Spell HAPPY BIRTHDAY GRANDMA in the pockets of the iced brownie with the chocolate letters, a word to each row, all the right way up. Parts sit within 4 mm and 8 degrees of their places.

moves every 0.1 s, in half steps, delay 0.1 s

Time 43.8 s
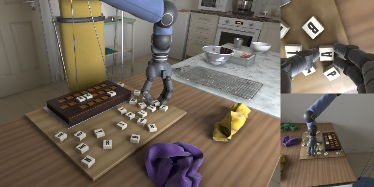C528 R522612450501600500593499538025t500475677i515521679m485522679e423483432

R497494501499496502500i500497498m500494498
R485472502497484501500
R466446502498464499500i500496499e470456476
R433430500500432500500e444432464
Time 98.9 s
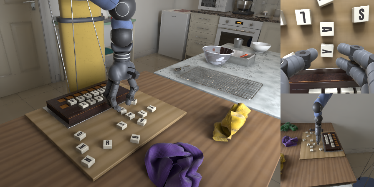C528 R486606431500600500426500433036t500470677i515529678m485528678e400453421

R496508507
R497516503
R499522502
R499520502t500502500i500499500m500499500
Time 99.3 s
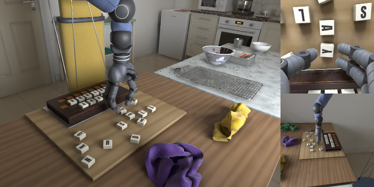C528 R485609432500600500426500433036t500470677i515529678m485528678e400455421

R501510503t500505500i500495500m500496500
Rt500505500
Rt500505500i500495500m500496500
Rt500505500i500495500m500496500
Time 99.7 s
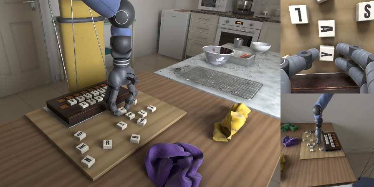C528 R485612432500600500426500433029t500474677i515525678m485526678e401457421

Rt500505500i500495500m500496500
Rt500501500i500499500m500500501
Rt500504498i500498499m500498499
Rt500506497i500496498m500497498
R499496502
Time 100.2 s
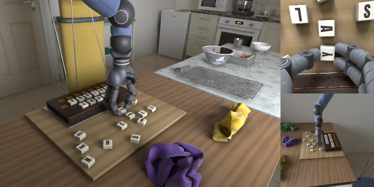C528 R485612432500600500426500433025t500476677i515523679m485524679e401457421

R485478502500512500500i500495499m500495499
R465452500500528500500t500505499
R426436494500556500500
R390430489501584498500
